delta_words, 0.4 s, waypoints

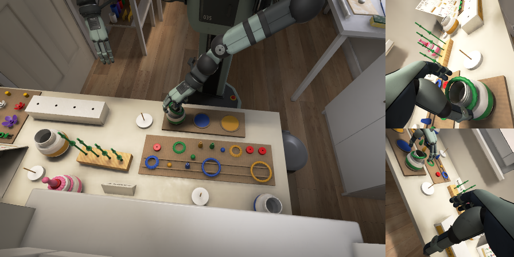R -294 515 588, 0 100 -1, 31 -1 -95, 81, tips 13 -10 103, 18 89 104, 3 90 105, -11 90 102. L -51 630 431, -12 99 -8, 84 15 52, 72, tips 13 3 104, 20 -82 105, 5 -81 105, -8 -34 55. Base. Camera 1478, 2 88 47, 100 -2 0

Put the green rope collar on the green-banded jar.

R right 0 tipaway 0 L right 6 down 10 away 1 tipnear 11 cw 1 tipleft 18 open 2t500501500i500499500m500499500r500499500
